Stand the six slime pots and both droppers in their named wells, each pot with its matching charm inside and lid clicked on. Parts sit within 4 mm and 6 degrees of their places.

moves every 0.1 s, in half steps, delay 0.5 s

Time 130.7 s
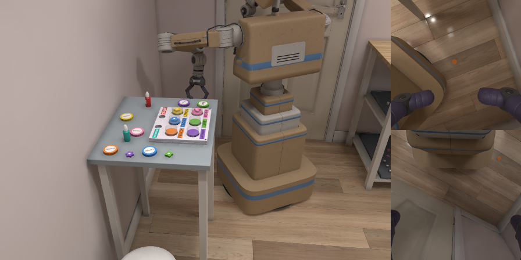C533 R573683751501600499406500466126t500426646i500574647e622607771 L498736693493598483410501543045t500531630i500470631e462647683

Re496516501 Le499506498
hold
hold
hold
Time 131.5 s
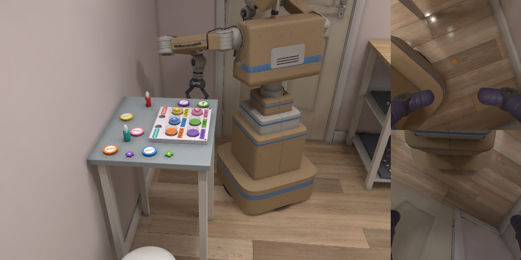C533 R573687751501600498406500466126t500426646i500574647e622610772 L498739694493598484410501543045t500531630i500470631e462650683

B463497500
B465497500
B478498500
hold
hold
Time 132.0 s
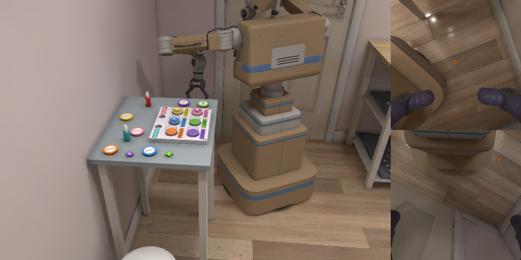C533 R574687750501600498406500466126t500426646i500574647e623610770 L499739692493598483410501543045t500531630i500470631e463650681

hold
hold
hold
hold
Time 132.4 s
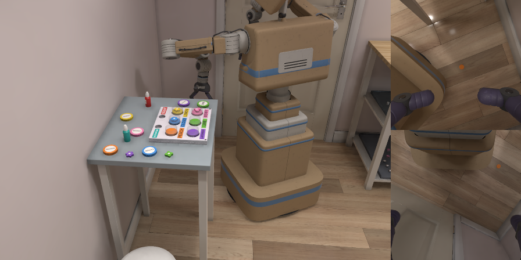C533 R580687737500600498406500466126t500426646i500574647e628610758 L505739679493598484410501543045t500531630i500470631e468650669

hold
R504520511e503500503 L502518506502492499500
R509540522e509500507 L503542512504482500500e501510504
R510552530e510500509 L500566517507472501500e504520505
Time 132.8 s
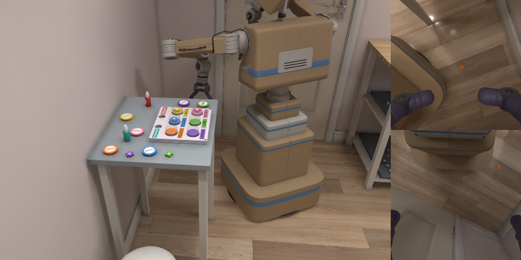C533 R579687738501600498406500466126t500426646i500574647e628610758 L504739680493598483410501543045t500531630i500470631e468650669

R510550530e507502508 L501578523509468501500
R510552530e504514511 L501586523509464501500
R509550529 L501586523511464500500
R512550530 L501586523511464500500
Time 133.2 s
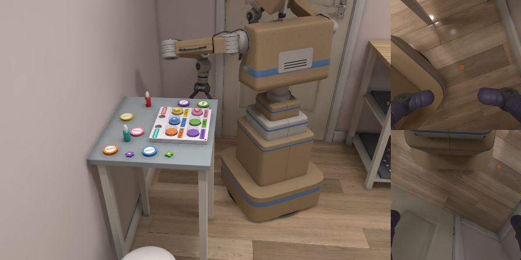C533 R579688738501600498406500466126t500426646i500574647e628610758 L504740680494598484409501541045t500531630i500470631e468651669

R510550530 L501586523511464500500
R510552530 L503586523511464500500
R509552529 L503586523511464500500
R509550529 L501586525511464500500
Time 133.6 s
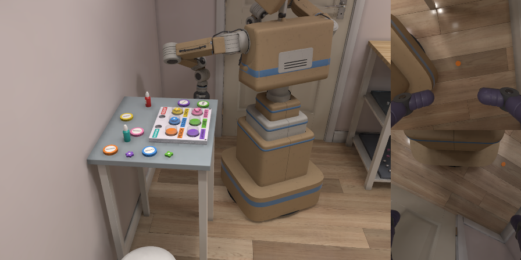C533 R581699745501600498406500466126t500426646i500574647e630611760 L504756685496599487402499520045t500531630i500470631e470657671

R509550529 L501582523510464498500
R509550529 L503566518508472499500
R509548529 L501550514506478500500
R507528519 L501524508504488500500
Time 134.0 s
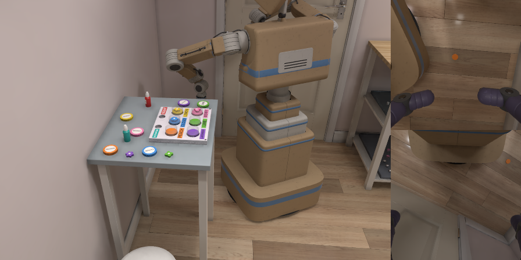C533 R583710751501600498406500466126t500426646i500574647e631618764 L504775690499600492400498495045t500531630i500470631e473666672

hold
R502498499 L502496499
hold
hold
